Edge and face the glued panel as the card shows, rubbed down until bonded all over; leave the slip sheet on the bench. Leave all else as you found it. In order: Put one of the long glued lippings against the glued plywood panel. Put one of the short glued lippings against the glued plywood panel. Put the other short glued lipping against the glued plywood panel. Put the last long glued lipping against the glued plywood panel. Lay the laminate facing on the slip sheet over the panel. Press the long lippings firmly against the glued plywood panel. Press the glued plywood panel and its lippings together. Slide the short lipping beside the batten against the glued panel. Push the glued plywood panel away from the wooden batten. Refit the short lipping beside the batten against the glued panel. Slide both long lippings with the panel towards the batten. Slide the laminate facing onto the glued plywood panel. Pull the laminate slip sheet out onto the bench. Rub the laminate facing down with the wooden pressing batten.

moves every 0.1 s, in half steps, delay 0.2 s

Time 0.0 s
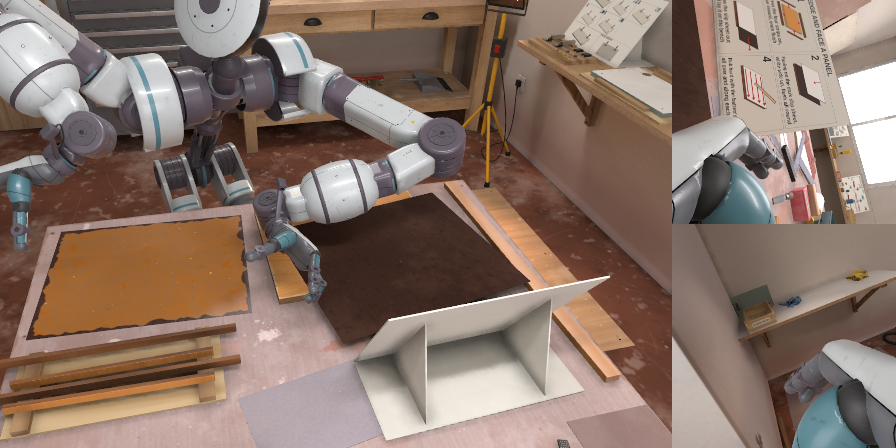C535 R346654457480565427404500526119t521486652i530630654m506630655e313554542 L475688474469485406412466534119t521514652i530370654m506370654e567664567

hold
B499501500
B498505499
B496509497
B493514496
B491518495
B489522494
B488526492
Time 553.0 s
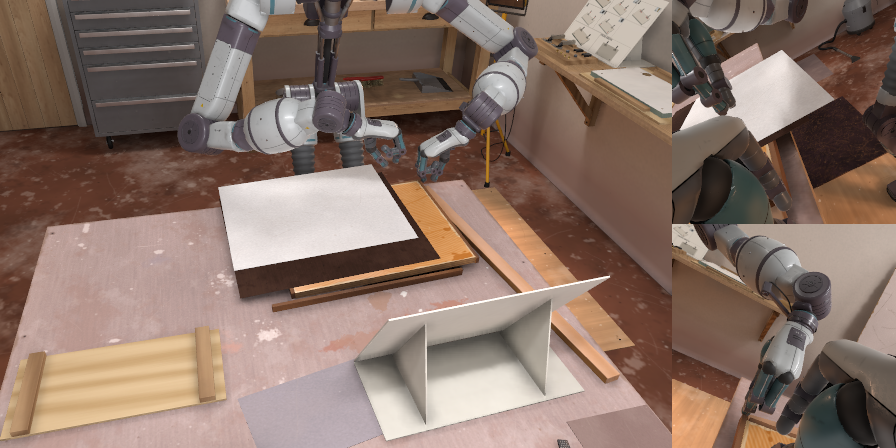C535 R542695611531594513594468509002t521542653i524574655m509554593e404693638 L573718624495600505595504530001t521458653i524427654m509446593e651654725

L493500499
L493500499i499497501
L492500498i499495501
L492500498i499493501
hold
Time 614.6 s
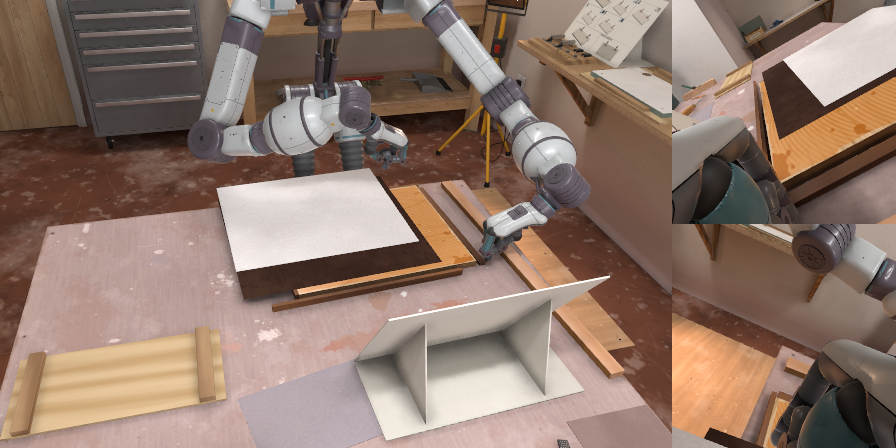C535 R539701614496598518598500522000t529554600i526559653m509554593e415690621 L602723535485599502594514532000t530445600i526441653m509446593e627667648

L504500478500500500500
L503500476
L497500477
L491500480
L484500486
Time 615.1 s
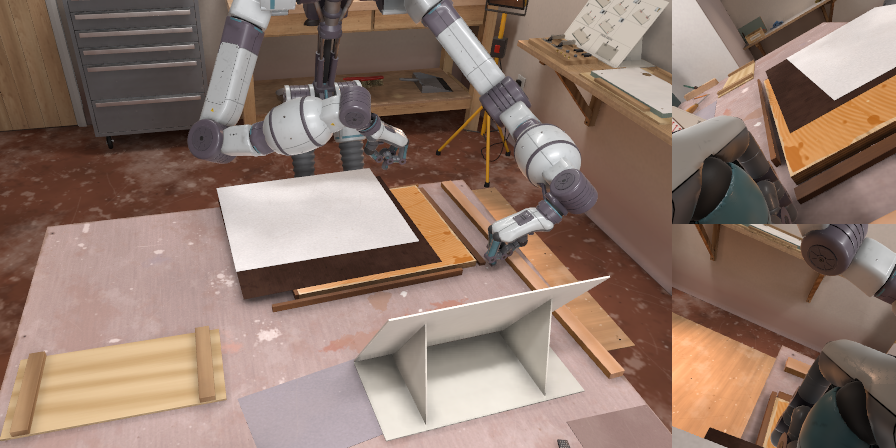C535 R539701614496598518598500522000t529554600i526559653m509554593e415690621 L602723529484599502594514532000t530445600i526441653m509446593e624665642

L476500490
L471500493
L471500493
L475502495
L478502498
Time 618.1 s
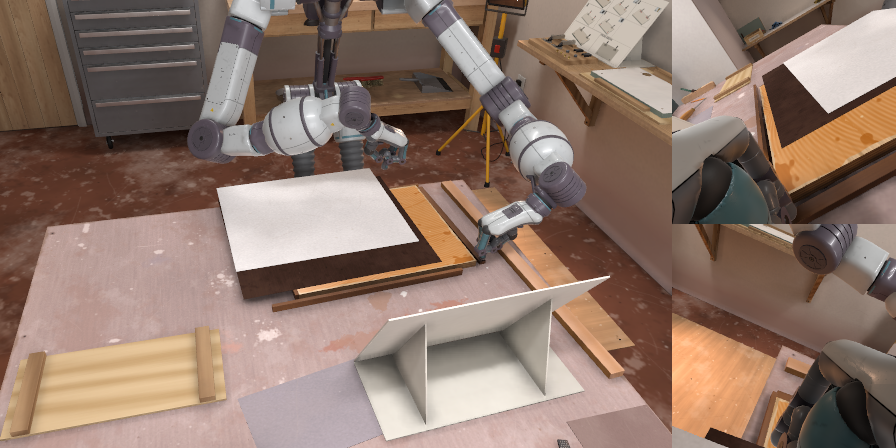C535 R539701614496598518598500522000t529554600i526559653m509554593e415690621 L597719534485599502594514532000t530445600i526439654m509446593e627667648

L497484499i500501500
Li500501500
Li500499500
L500500500
hold
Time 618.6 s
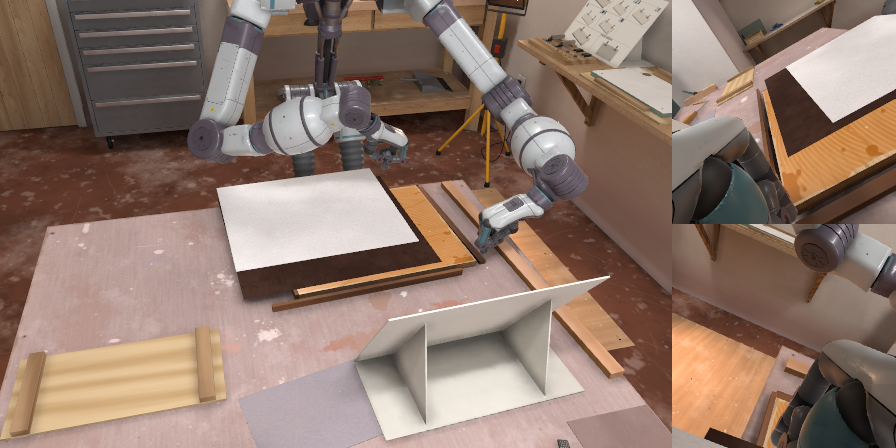C535 R539701614496598518598500522000t529554600i526559653m509554593e415690621 L597717534485599502594514532000t530445600i526440654m509446593e628666648

R501500502 Li500499500
R509502504499500498500
R518506508498500496500
R531512515497500495500
R544516522495500491500e528522526
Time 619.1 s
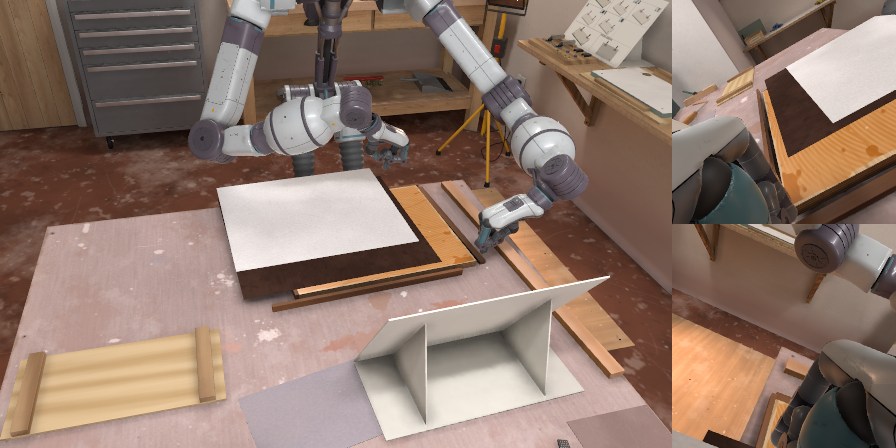C535 R542702615498599517598499522000t529554600i526559653m509554593e416690621 L597716534485599502594514532000t530446600i526441653m509446593e628666648

R553518526496502488500
R554520530496502488500
R554520530496500488500
R554520528496500488500
R554520528495500487500
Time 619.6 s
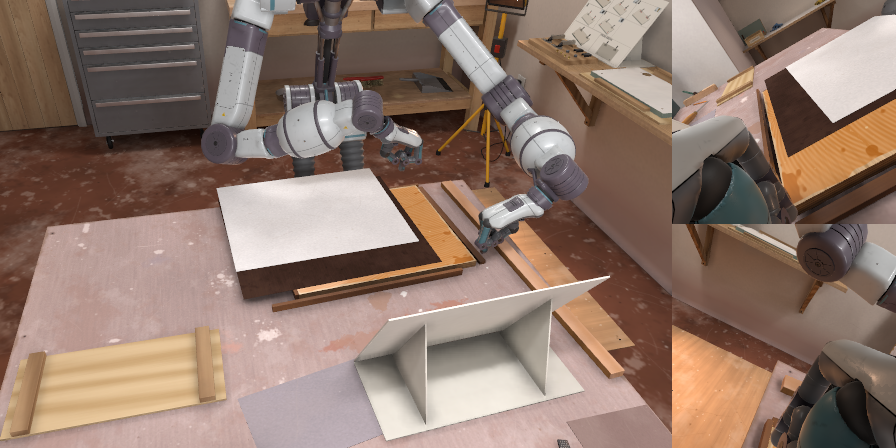C535 R557707622507599514597490521000t529554600i526559653m509554593e424696628 L597716534485599502594514532000t529446600i526441653m509446593e628666648

R550520526496502488500
R538524520495502491500
R525526514496500493500
R514526509
R505526504
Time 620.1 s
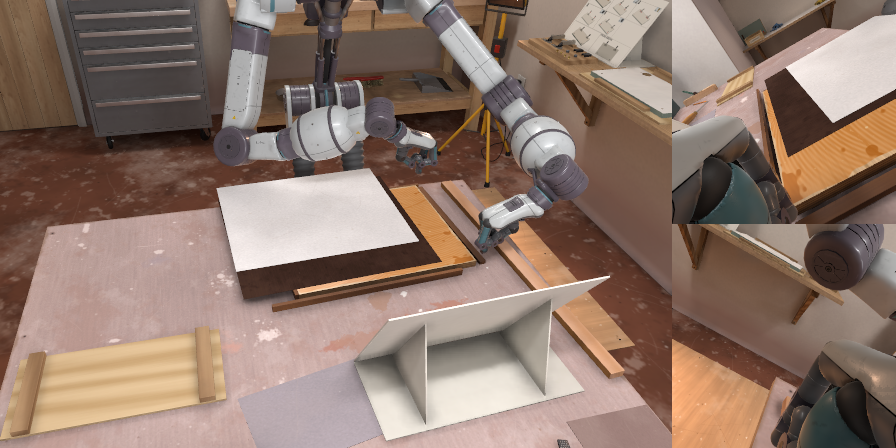C535 R568713628515598511596483521000t529554600i526559653m509554593e430700634 L597716534485599502594514532000t529446600i526441653m509446593e628666648

R501522502
R500514500
hold
hold
hold
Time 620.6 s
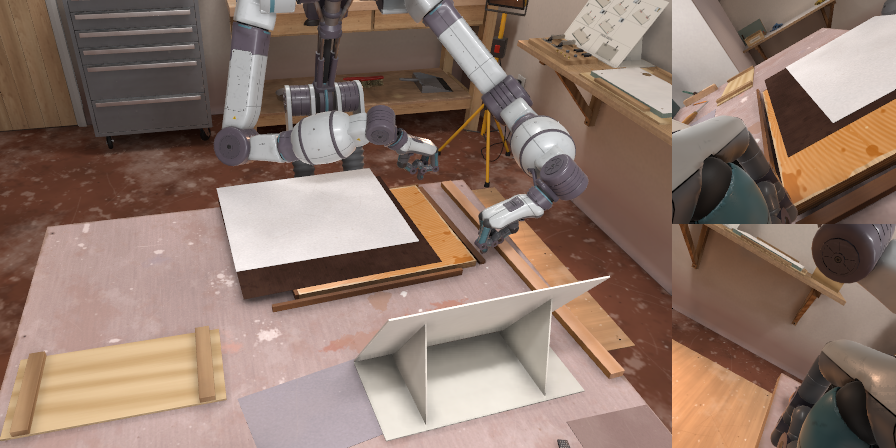C535 R568717628515598511596483521000t529554600i526559653m509554593e429700636 L597717534485599502594514532000t529446600i526441653m509446593e628666648

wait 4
R500502500
R500508500
R500514500
R499516498
R499516498
R500514500
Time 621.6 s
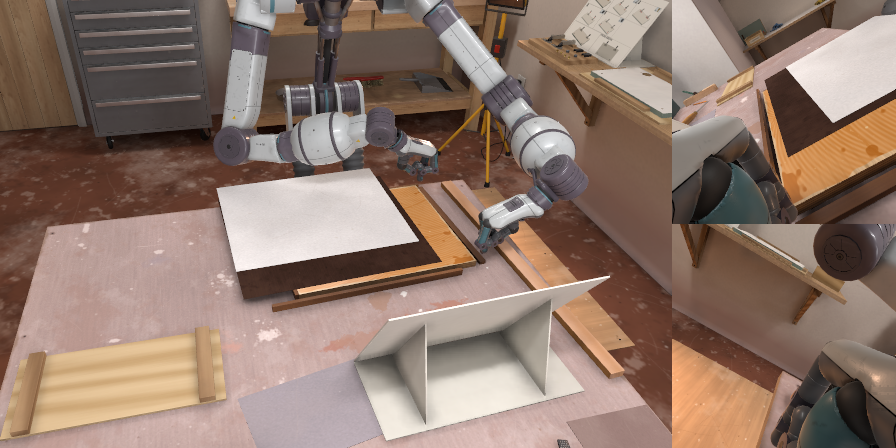C535 R568720628515598511596483521000t529554600i526559653m509554593e429700637 L597717534485599502594514532000t529446600i526441653m509446593e628666648

R500510500
R500506500
R500504500
R500504500
hold
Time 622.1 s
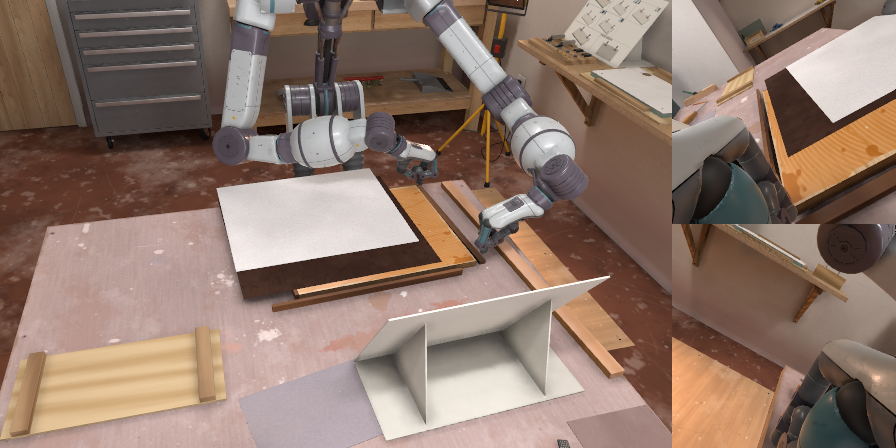C535 R568722628515598511596483521000t529554600i526559653m509554593e428701637 L597716534485599502594514532000t529446600i526441653m509446593e628666648

hold
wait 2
R501500497
R502502495
R502502492
R501500493
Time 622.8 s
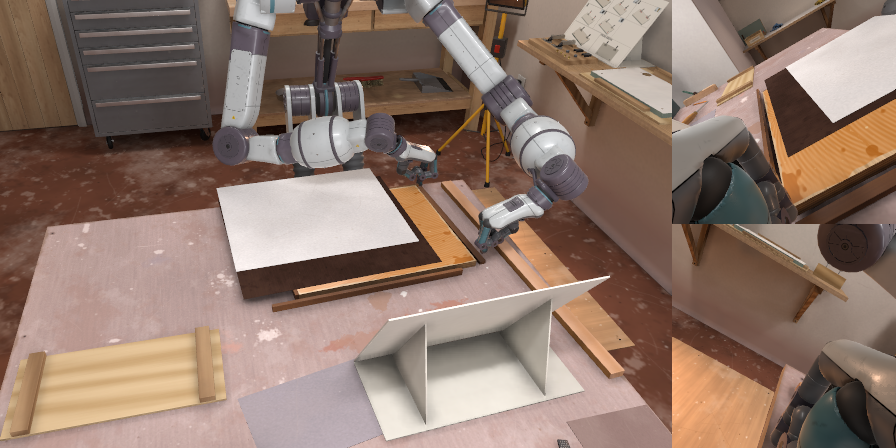C535 R568723627515598511596483521000t529554600i526559653m509554593e428701637 L597716534485599502594514532000t529446600i526441653m509446593e628666648

R501500493
R502500495i500501500
R502500495
R502500492i500502501
R500500500
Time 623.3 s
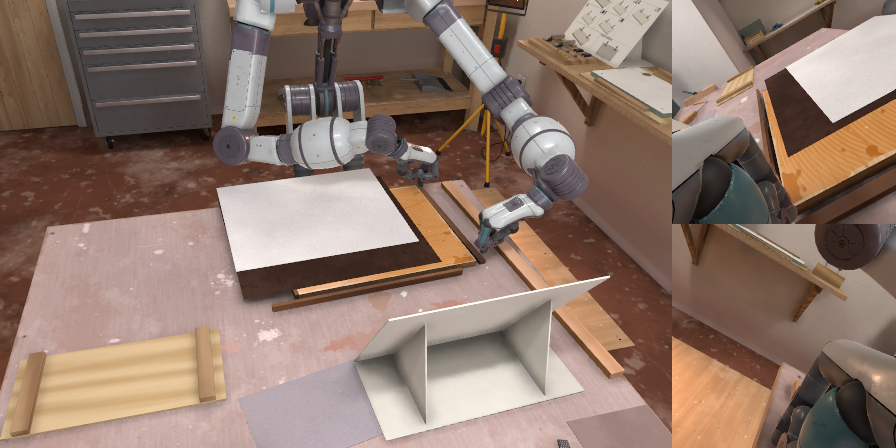C535 R568723626515598511596483521000t529554600i526559653m509554593e429700636 L597716534485599502594514532000t529446600i526441653m509446593e628666648

hold
hold
Ri499501500
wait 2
R499498498 L499504498
Ri499502501 L496508497
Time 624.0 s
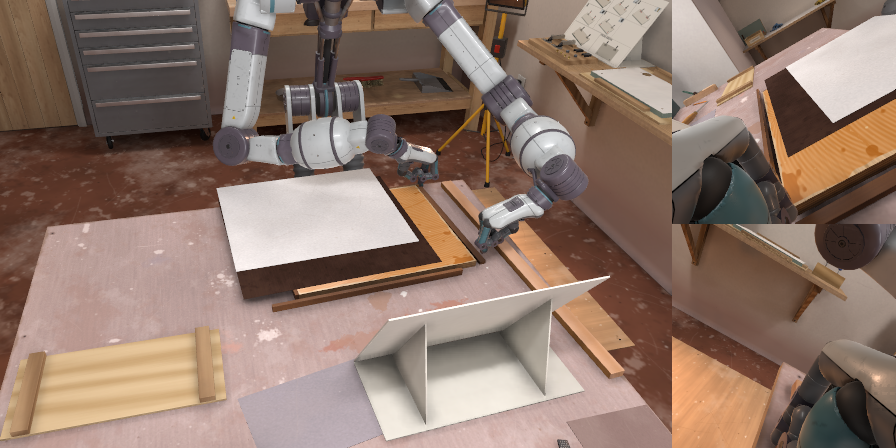C535 R568723626515598511596483521000t529554600i526559654m509554593e429700636 L597716534485599502594514532000t529446600i526441653m509446593e628666648

R500496500 L494512497
R499496503 L493514495
R499496503i500501500 L493514495
L494514497
R499498498i500499500 L495512498
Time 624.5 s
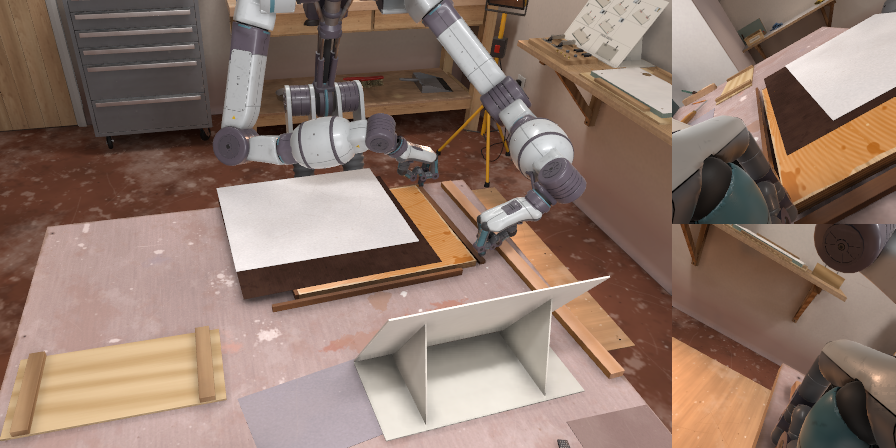C535 R568722626515598510596483521000t529554600i526561654m509554593e429700636 L595720533485599502594514532000t529446600i526441653m509446593e626667647

Ri500499500 L496510497
R499498498i500498499 L497508499
R498500496i500499500 L497506499
R496500497i500499500 L497504499
R495500498 L496502497
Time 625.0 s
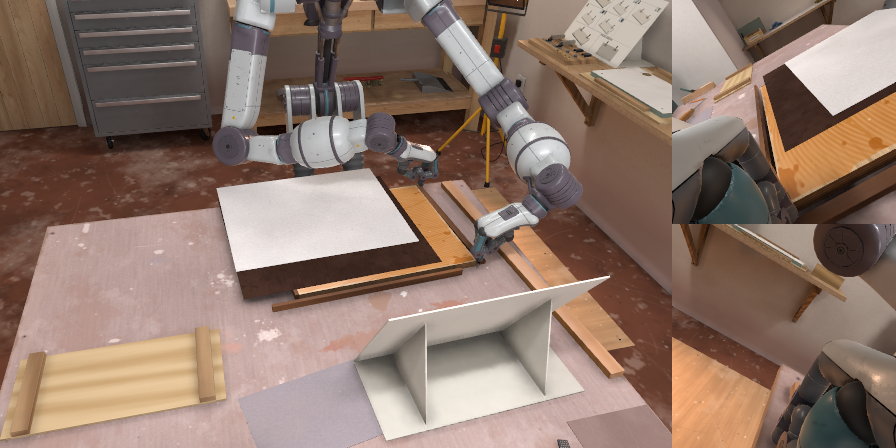C535 R568722626515598511596483521000t529554600i526560654m509554593e428700636 L594722533485599502594514532000t529446600i526441653m509446593e625667647

R495500498 L495502498
R494502497 L493502499
R494502497i501497499 L492502498
R492502498i501496499 L490502498i499497501
R492502498i501495498 L490504498
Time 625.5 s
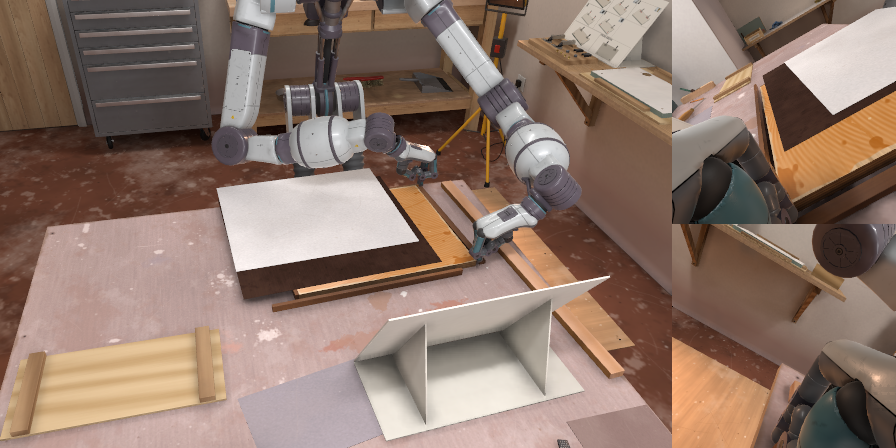C535 R567722626516598511596482521000t529554600i525562654m509554593e428700636 L594722532485599502594514532000t529447600i526442653m509446593e625668646

R494502497 L492504498
Li499495502
Ri501489496 Li499494502
Ri502488496 L495504498i499493502
Ri502487496
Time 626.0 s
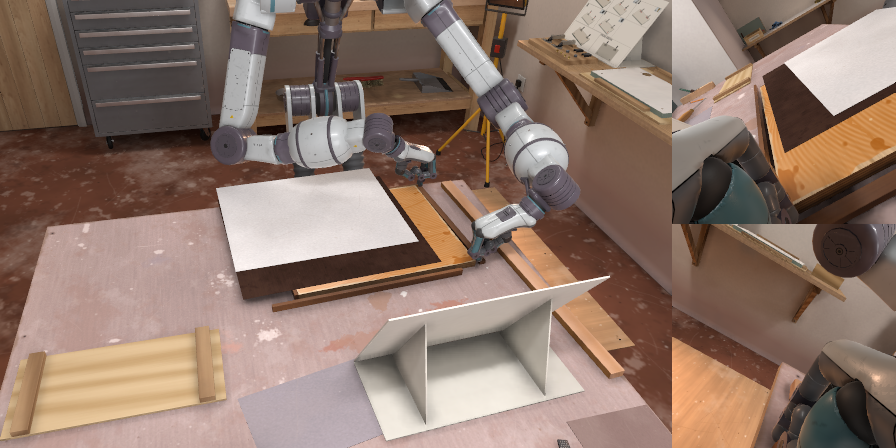C535 R567722625516598511596482521000t529554600i526564655m509554593e427700636 L593722532485599502594514532000t529446600i526444652m509446593e624668646

R494500497i502490497
Ri501493497 L494502497i499495502
R491502496 L492500498i499494502
R489502497 L490500498
R488500495i500496499 L487500498i499495502
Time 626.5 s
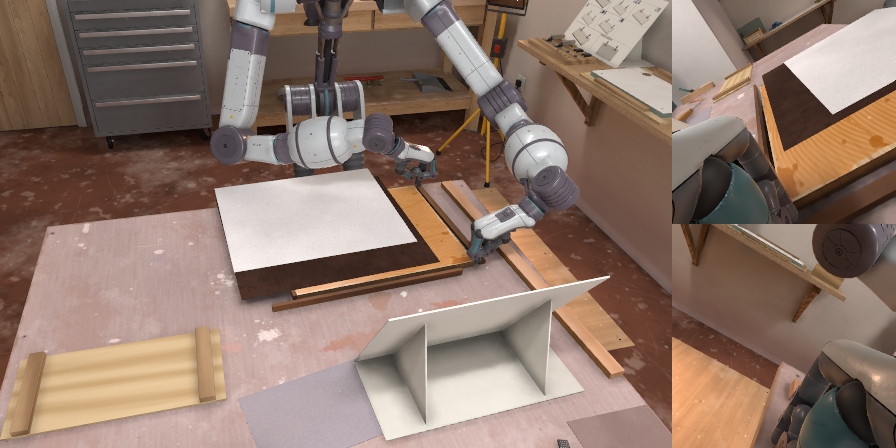C535 R566722625515598511596483521000t529554600i526560653m509554593e426700636 L592723532485599502594514532000t530445600i526442653m509446593e624668646

R488500495i500497499 L487502498
R490500494i500496499 L487502498
R491502496i501492497 L490500498
R493502495 L490500498
R494502497 Li498493502
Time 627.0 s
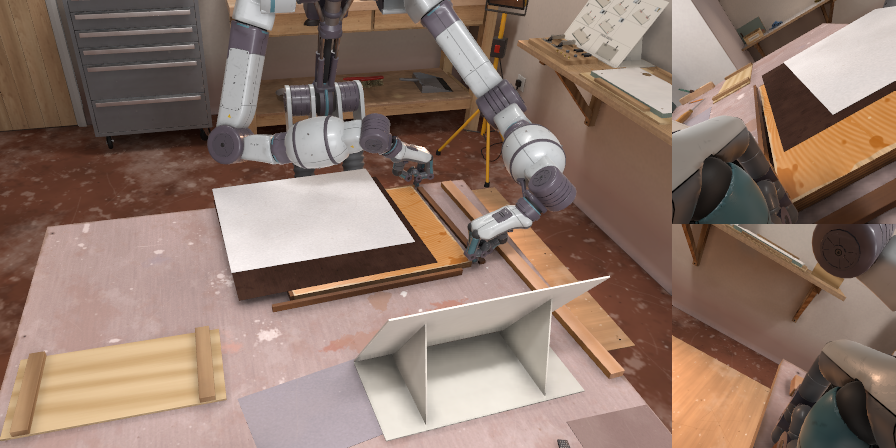C535 R564722625515598511596483521000t529554600i525561654m509554593e424699636 L590723531485599502594514532000t530445600i526443653m509446593e623668645

Ri501491497
Ri501493497
Ri501492497
Ri501493497 Li498492502
R494502497i501494498 L495502498
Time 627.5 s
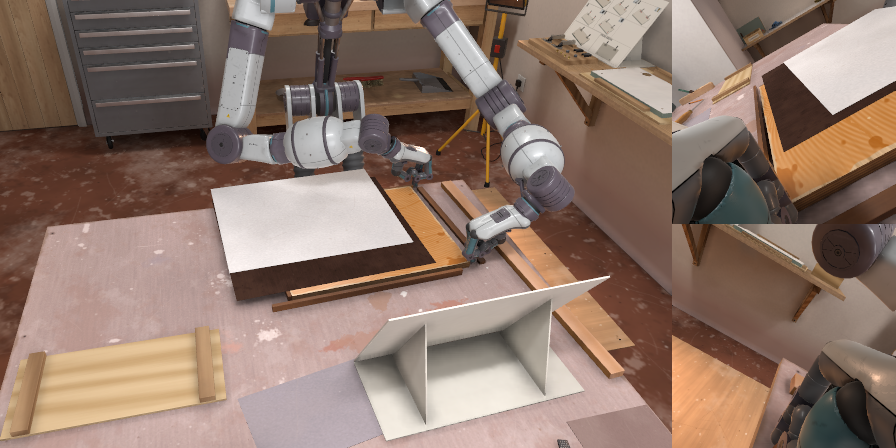C535 R564722624516598511596483521000t529554600i526559653m509554593e424699636 L589723531485599502594514532000t530445600i526442653m509446593e623668645

R488500495 L490502498i498491503
R484500495i501495498 L485502497i498493503
R481502494i501494498 L482504496i498494502
R480500492i501495498 L479504495i499497501
R480500492 L479502495i499497500
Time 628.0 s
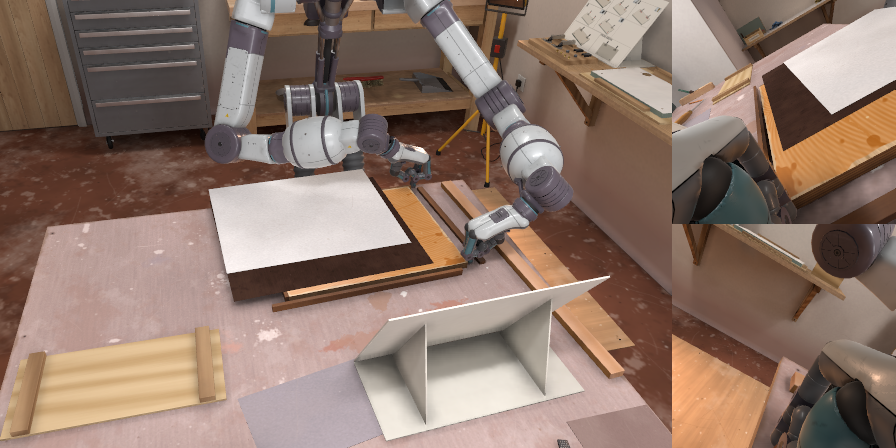C535 R561722624515598510596483521000t529554600i526559653m509554593e422698636 L587723531485599502594514532000t530445600i526439654m509446593e622669645

R482500492 L479500495
R483500493 L479500495
R484500495 L483500498
R488500495i500496498 L487500498i499495501
R494500497
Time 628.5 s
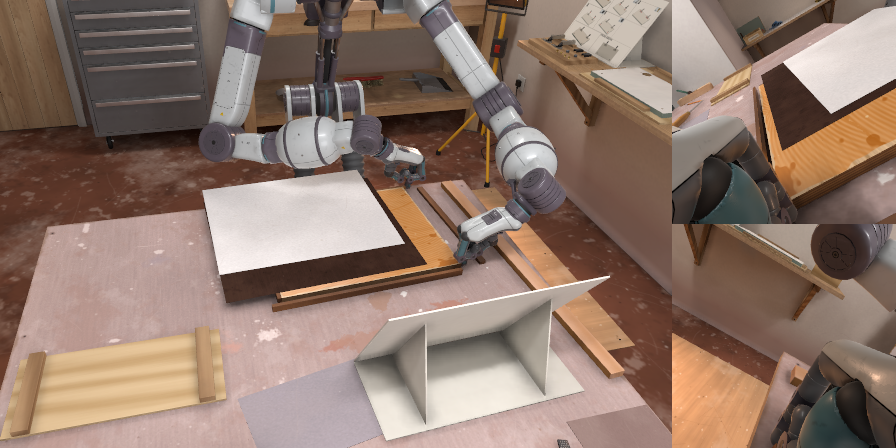C535 R558722622515598510596483521000t529554600i526558653m509554593e418697635 L583723530485599502594514532000t530446600i526441653m509446593e620670644

hold
Ri500498499
Li499494501
Ri500499499
R498498501i500499499 L498500501
R501496502 L500496500
R505492502 L503492501
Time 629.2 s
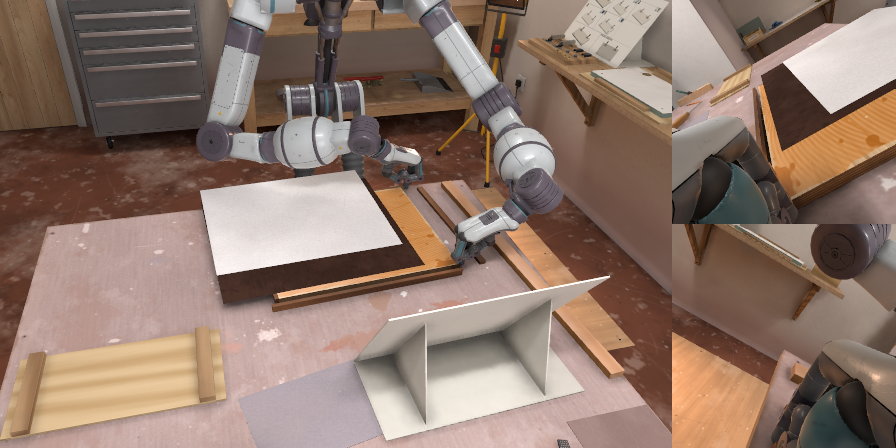C535 R557722622515598510596483521000t529554600i526560653m509554593e417697635 L582723530485599502594514532000t530446600i526441653m509446593e620670644

R507488501i501491497 L507486501i499494501
R508480502i501494499 L508478502
R508474502i500500501 L511472503i500498500
R505468502i499505502 L510466502i500501500
R504464500500502500500i499503501 L507464501500498500500
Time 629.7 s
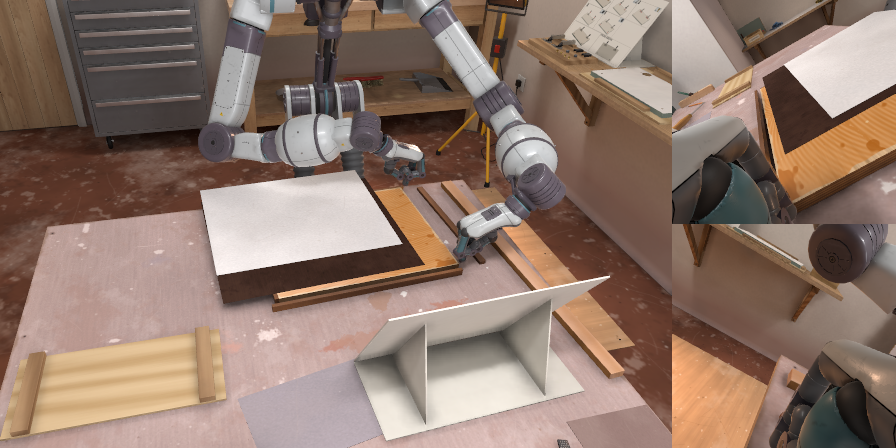C535 R558717622515598510596483521000t529554600i526558653m509554593e419697634 L584718530485599502594514532000t530446600i526439654m509446593e622669644

R502466490498508501500 L503466496503490501500i500501500
R498472476497516504500 L502474492503482501500
R493482456493526504500 L498484483503470501500
R489488440491536505500e500508521 L492492477505458502500
R484494432489542506500e503512528 L490494473505452502500
